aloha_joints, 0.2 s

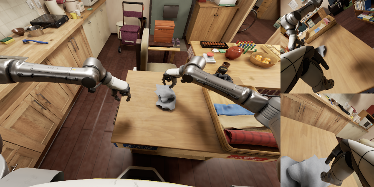R joints 48 48 -54 104 62 -55 7, 665 -141 85, 1 0 -100, 61 79 1, 13, tips 15 29 133, 16 71 135, 7 47 79, -11 44 71. L joints 67 67 -81 129 84 -39 -13, 500 127 123, 0 0 -100, -7 100 0, 18, tips 15 -27 134, 16 -75 136, 7 -46 80, -11 -44 71. Torso joints 744. Base. Camera 132 5 637, 63 4 -78, 7 -100 0
[1.169, 1.162, -1.419, 2.248, 1.475, -0.678, -0.228, 0.17, 0.015, -0.027, 0.134, 0.016, -0.075, 0.136, 0.007, -0.046, 0.080, -0.011, -0.044, 0.071, 0.834, 0.838, -0.942, 1.813, 1.078, -0.964, 0.119, 0.13, 0.015, 0.029, 0.133, 0.016, 0.071, 0.135, 0.007, 0.047, 0.079, -0.011, 0.044, 0.071, 0.744, 0.000, 0.000, 0.000]

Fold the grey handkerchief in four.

[1.170, 1.163, -1.418, 2.248, 1.476, -0.678, -0.228, 0.17, 0.015, -0.027, 0.134, 0.016, -0.075, 0.136, 0.007, -0.047, 0.080, -0.011, -0.044, 0.071, 0.884, 0.830, -0.974, 1.751, 1.234, -0.937, -0.086, 0.18, 0.014, 0.026, 0.134, 0.016, 0.075, 0.135, 0.007, 0.047, 0.080, -0.011, 0.044, 0.072, 0.744, 0.000, 0.000, 0.000]
